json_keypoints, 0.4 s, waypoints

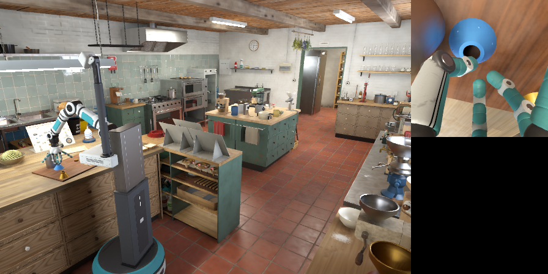R 685 -45 81, 0 1 -100, -76 65 1, 20, tips 0 -18 146, 113 -36 129, 11 14 147, -11 14 146, -113 -37 129. Base. Camera -1250 1571 975, 31 -90 -30, -95 -33 0
{"arm": {"points": [685.8, -46.5, 201.5, 700.5, -58.4, 81.3, 670.4, -32.5, 81.6], "thumb": [0.0, -17.6, 146.2], "index": [112.9, -36.2, 128.7], "middle": [10.7, 14.5, 146.8], "ring": [-10.7, 14.5, 146.3], "little": [-112.6, -37.1, 128.7]}, "base": [0.0, 0.0, 0.000]}

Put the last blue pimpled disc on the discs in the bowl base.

{"arm": {"points": [686.2, -46.3, 170.1, 701.6, -58.9, 50.1, 670.7, -33.8, 50.1], "thumb": [0.0, -18.4, 146.4], "index": [112.6, -36.7, 129.5], "middle": [10.6, 14.7, 146.5], "ring": [-10.9, 14.5, 146.2], "little": [-112.2, -36.4, 128.9]}, "base": [0.1, 0.0, 0.000]}
